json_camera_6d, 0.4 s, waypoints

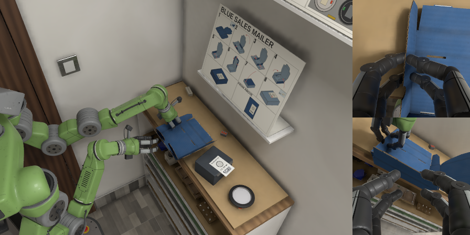R -105 112 1395, 76 -6 65, 65 13 -75, 31, tips 19 -24 147, 18 23 147, -18 23 147, -18 -23 147. L -10 26 1556, 29 47 83, 57 62 -54, 0, tips 18 -1 138, 18 -11 146, -18 -9 146, -18 5 144. Base. Camera 2050, 0 -69 -73
{"right": {"position": [-0.105, 0.112, 1.395], "rotation": [0.040, -0.990, -0.133, 0.653, 0.127, -0.746], "gripper": 0.031, "thumb": [0.019, -0.024, 0.147], "index": [0.018, 0.023, 0.147], "middle": [-0.018, 0.023, 0.147], "ring": [-0.018, -0.023, 0.147]}, "left": {"position": [-0.010, 0.026, 1.556], "rotation": [0.773, -0.628, 0.088, 0.566, 0.620, -0.543], "gripper": 0.000, "thumb": [0.018, -0.001, 0.138], "index": [0.018, -0.011, 0.146], "middle": [-0.018, -0.009, 0.146], "ring": [-0.018, 0.005, 0.144]}, "base": [0.000, 0.000, 0.000]}

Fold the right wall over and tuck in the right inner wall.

{"right": {"position": [-0.065, 0.137, 1.395], "rotation": [-0.285, -0.947, 0.148, 0.546, -0.287, -0.787], "gripper": 0.031, "thumb": [0.019, -0.024, 0.147], "index": [0.018, 0.023, 0.147], "middle": [-0.018, 0.023, 0.147], "ring": [-0.018, -0.023, 0.146]}, "left": {"position": [0.025, 0.032, 1.550], "rotation": [0.755, -0.648, 0.098, 0.590, 0.607, -0.533], "gripper": 0.000, "thumb": [0.018, -0.011, 0.131], "index": [0.018, 0.007, 0.137], "middle": [-0.018, 0.005, 0.139], "ring": [-0.018, -0.007, 0.139]}, "base": [0.000, 0.000, 0.000]}
